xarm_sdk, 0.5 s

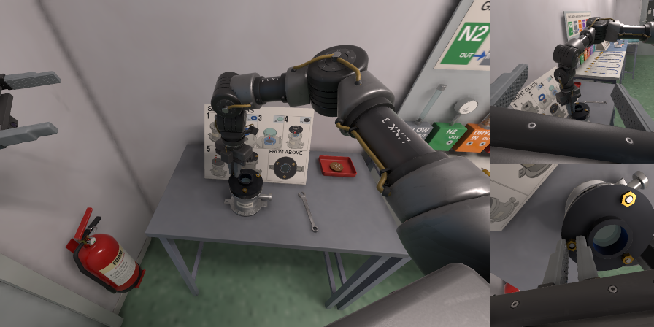R 601 -160 141, 0 0 -100, -81 -59 0, 12. L 554 181 476, 0 -100 4, -94 -1 -34, 110. Base. Camera 128 -28 639, 69 -25 -68, -34 -94 0
right.set_servo_cartesian([601.4, -159.6, 141.4, 180.0, 0.1, -54.0])
right.set_gripper_position(94)
left.set_servo_cartesian([553.7, 180.8, 476.0, -83.9, -69.7, 174.3])
left.set_gripper_position(850)
base.move(0.0, 0.0, 0.0)

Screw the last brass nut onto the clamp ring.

right.set_servo_cartesian([601.9, -159.2, 139.1, 180.1, -0.1, -120.7])
right.set_gripper_position(72)
left.set_servo_cartesian([554.2, 180.5, 475.8, -83.9, -69.7, 174.3])
base.move(0.1, 0.0, 0.0)
